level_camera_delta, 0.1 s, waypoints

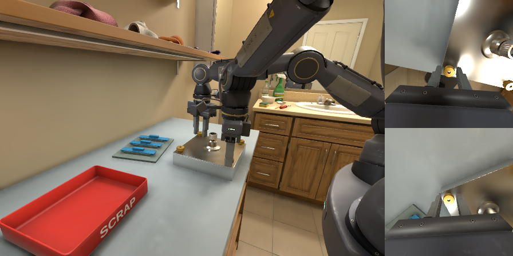R 40 240 671, 0 100 -1, 72 -1 -70, 34. L 113 239 457, 0 100 1, 27 -1 96, 34. Base. Camera 301, 1 31 95, 100 -3 0

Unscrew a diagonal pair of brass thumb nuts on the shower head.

R500500501500535500485 L500501500500535500485 B500500500
